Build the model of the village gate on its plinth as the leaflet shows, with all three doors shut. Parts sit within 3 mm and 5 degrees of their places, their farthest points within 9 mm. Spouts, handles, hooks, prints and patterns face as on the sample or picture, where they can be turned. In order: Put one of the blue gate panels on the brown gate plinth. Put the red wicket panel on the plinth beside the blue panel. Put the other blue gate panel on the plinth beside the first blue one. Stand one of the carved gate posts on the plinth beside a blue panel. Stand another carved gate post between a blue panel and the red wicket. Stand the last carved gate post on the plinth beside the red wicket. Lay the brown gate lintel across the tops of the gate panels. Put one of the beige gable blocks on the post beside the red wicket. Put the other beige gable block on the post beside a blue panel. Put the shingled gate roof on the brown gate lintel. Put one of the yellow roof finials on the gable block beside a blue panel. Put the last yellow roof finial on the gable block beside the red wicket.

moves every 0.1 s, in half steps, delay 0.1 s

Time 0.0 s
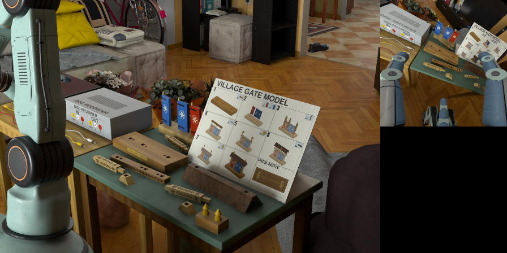C523 R394633626563551559566505425142t500418647i571541647m429541647e412546552

hold
B505502500
B516506500
B530512500
B542517500
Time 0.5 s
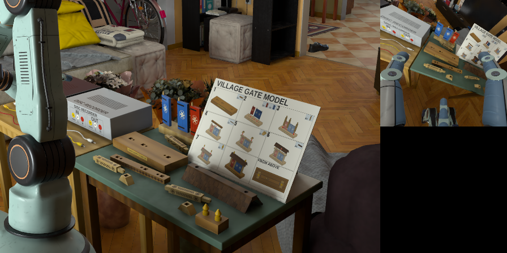C523 R396633634563551559566505425142t500418647i571541647m429541647e413546559

B549520500
B549519501
B543517501
B531512500
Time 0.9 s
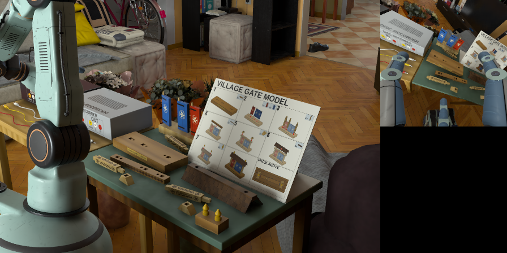C523 R401633655563551559566505425142t500418647i571541647m429541647e418546580

B516506500
hold
hold
hold
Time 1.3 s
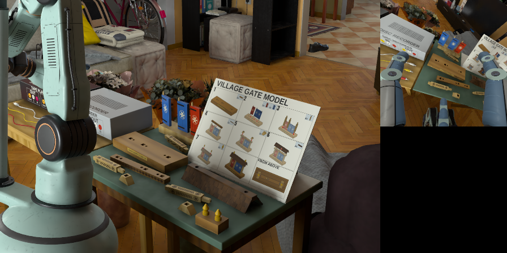C523 R402633658563551559566505425142t500418647i571541647m429541647e419546584

hold
hold
hold
R503500501501500502500t500501500i499500500m501500500
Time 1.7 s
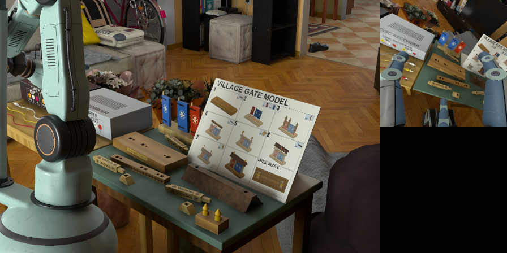C523 R402633658563551559566505425142t500418647i571541647m429541647e419546584

R514502508508506509500t500512500i490494500m510494500
R528504516514512520500
R543508526523520535500t500511499i491495499m509495499
R554510534532528548500t500507499i491495499m509495499
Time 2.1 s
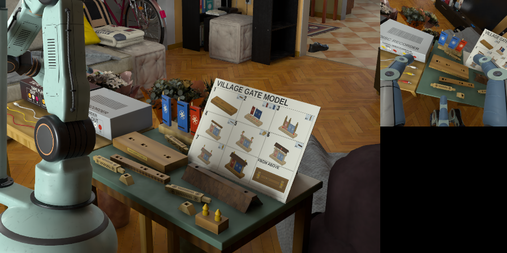C523 R407634662560555559557522421123t500430647i560535647m440535647e423545582

R560512537538536559500t500506500i490495500m510495500
R563510538540542565500t500505500i490494500m510494500
R560510537539546568500t500505500i489494500m511494500
R557510534538546566500t500507500i490494500m510494500
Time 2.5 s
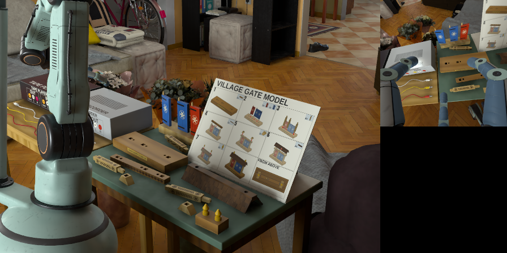C523 R421637670550564558511562423101t500438647i549528647m451528647e429545575

R554510534533548566500t500508500i490494500m510494500
R553508532531552565500t500509500i490494500m510494500
R551508533528554565500t500509500i490494500m510494500
R550508531525554564500t500509500i490494500m510494500
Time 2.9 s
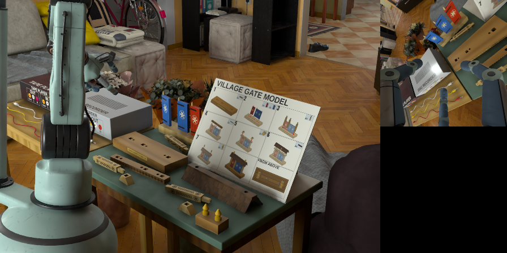C523 R434639679536574557443566451072t500449647i536521647m464521647e429544572

R547508530523556563500t500510500i490494500m510494500
R549508529521558564500t500512500i490494500m510494500
R547508530518560563500t500512500i489494500m511494500
R546508529514562564500t500512500i491495500m509495500
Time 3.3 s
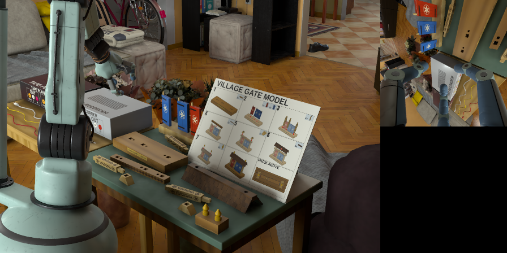C523 R443641684525579555408538488048t500462647i525515647m475515647e429545575

R546508529511562563500t500512500i495497500m505497500
R547508530508564562500t500512500i497498500m503498500
R546508531505566562500t500503499i494497498m506497498
R546508531502566559500t500511496i483490492m517490492
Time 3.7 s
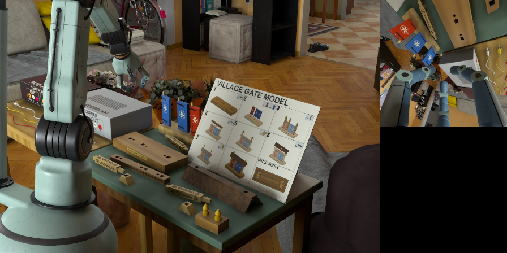C523 R455643692510585551410486542028t500474646i517510646m483510646e430546584

R546508531499566558500t500504499i496497498m504498498
R546508531498566557500t500511497i490494495m510494495
R548508532495568556500t500498502i510506504m490505504
R551510533491570556500t500497502i509505504m491505504
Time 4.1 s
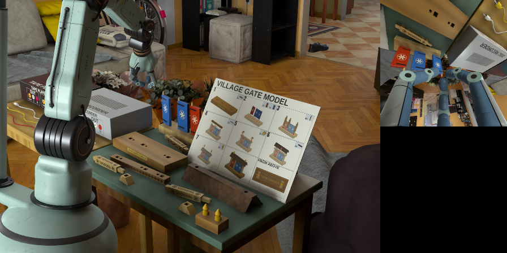C523 R464645697499588547447460575010t500483644i510505642m490506642e436551595

R552510535488570555500
R552510535486568552500
R555512535482570552500
R560514537479570551500
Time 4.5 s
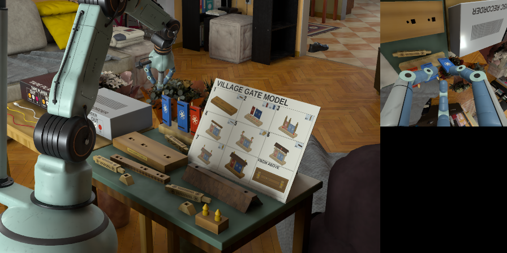C523 R475647705485590541511460591028t500478646i519511647m481511647e446559608

R562516540475570549500
R562516540473568545500
R559518538475562540500
R553518532479550531500
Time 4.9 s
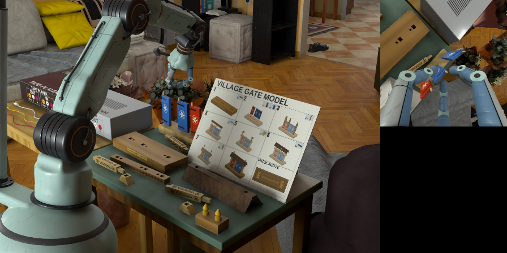C523 R488651713472590534563491577028t500478646i519511647m481511647e458575621

R537520525489530518500
R523522517497512506500
R511514507
hold
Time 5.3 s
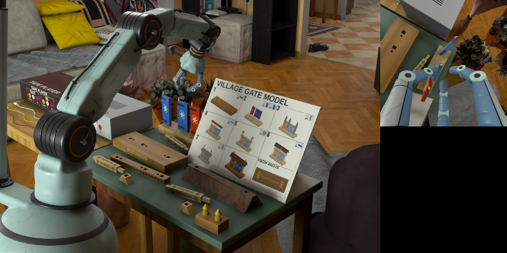C523 R494655717469589533574501568028t500478646i519511647m481511647e464584626

hold
hold
hold
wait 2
R500514500
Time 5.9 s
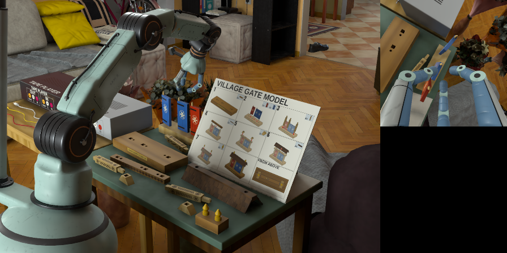C523 R494655717469589533574500568028t500478646i519511647m481511647e464584626

R499532498
R499544498502502499500
R499546498
R499548498501500497500
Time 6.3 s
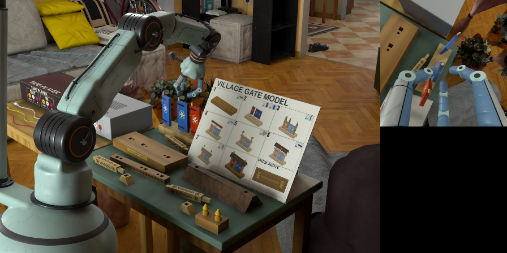C523 R494663716470589534574500567028t500478646i519511647m481511647e464585626

R499548498501500497500
R499544498
R500538500
R500522500502500499500
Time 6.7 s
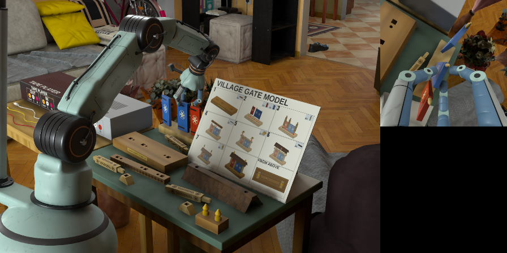C523 R494672716471589534574499567028t500478646i519511647m481511647e465587628

R500506500
hold
hold
Rt500506500i496498500m505497500
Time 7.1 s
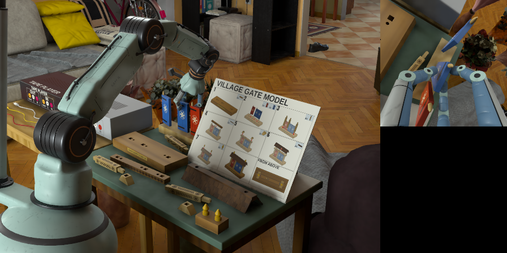C523 R494674716471589535574498567028t500478646i519511647m481511647e465587627

Rt500510500m509495500
Rt500505500i495498500m505498500
Rt500502500i495498500m505497500
Rt500499500i495497500m500500499
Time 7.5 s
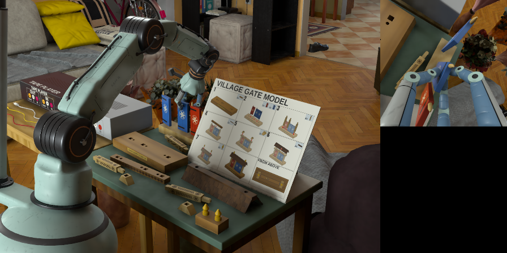C523 R494674716471589535574498567018t500484647i515509647m486509647e465587627

Rt500502499i499498499m502498499
Rt500506498i496497497m506496497
Rt500509496i492495495m510494495
Rt500509496i491494495
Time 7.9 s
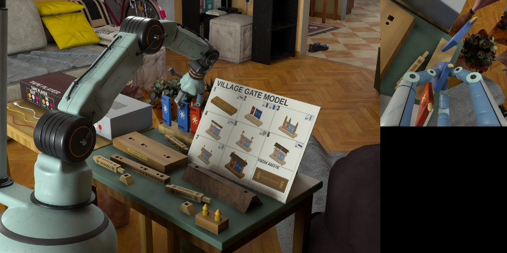C523 R494674716471589535574498567013t500485647i512508646m489508646e465587627

Rm508494495
Ri495494496m505494496
Ri496494497
Rm504493497
R500496500
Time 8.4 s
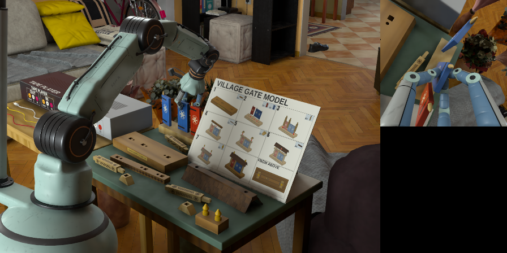C523 R494674716471589535574498567010t500485646i510508645m491507645e465587628

R500480500
R500462500
R499446503t500509496i497493497
R496442505
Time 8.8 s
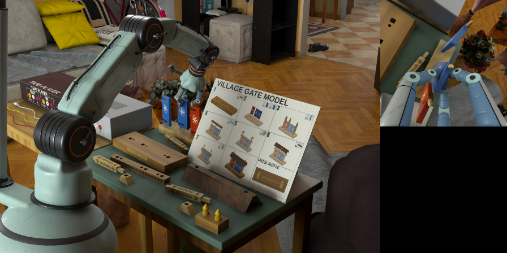C523 R494666716471589535574498567010t500485647i510508645m491507645e464585626

R488456500
R481474490
R467488466
R453494442i498494498m503493497
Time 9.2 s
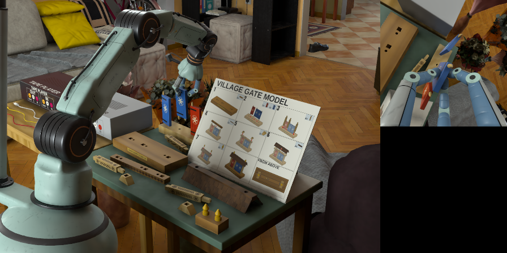C523 R491660715471589535574498567010t500484647i510507645m491507645e460578623

R441498421
R434502409
R431506401498502501500
R433512400
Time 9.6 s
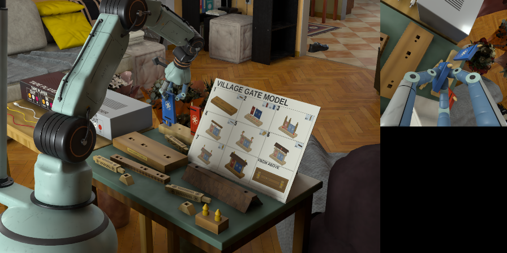C523 R478660697471589536574497567010t500484647i510507645m491507645e451562609

R443520408
R454524420
R469528446t500510495i498494498m502493498
R484526472
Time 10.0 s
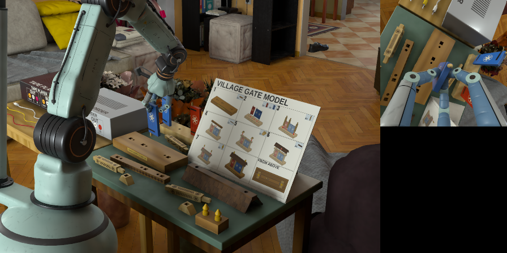C523 R466664679471589536575497566010t500484647i510507645m491507645e445555599

R494518490
hold
hold
hold
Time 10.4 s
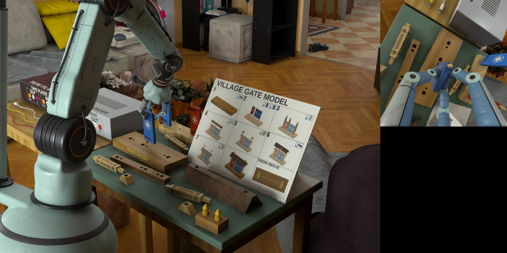C523 R465667676471589535575498566010t500484647i510507645m491507645e445555600

R500500500
Ri499494498m501492497
hold
hold
R501502502497498502500
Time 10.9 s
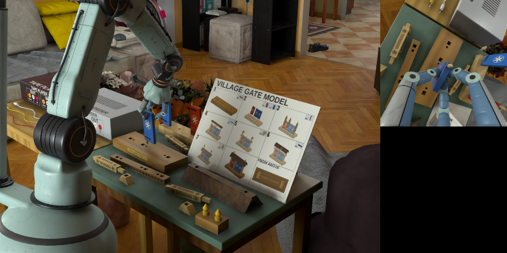C523 R465667676471589535575499567010t500484647i510507645m490506645e445555600

R502506503491494505500
R503508505490494506500
R502510503495496503500
R501510502
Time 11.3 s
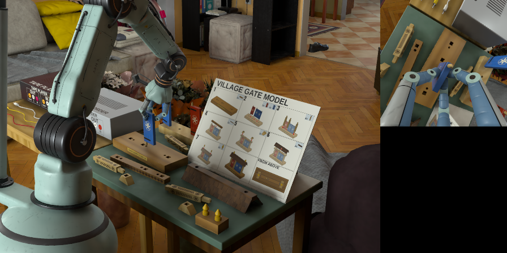C523 R465669677467590529572504569010t500484647i510507645m490506645e447557603

R500510500
R500510500
R500510500
R500510500
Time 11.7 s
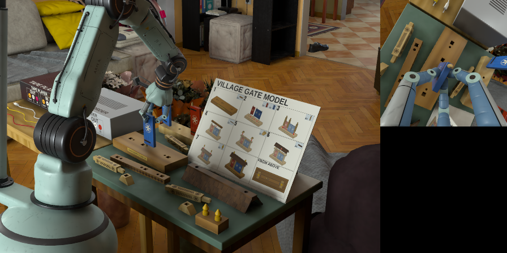C523 R465671677467590529572504569010t500484647i510507645m490506645e448558604

R500510500
R500512500
R500512500
R500508500
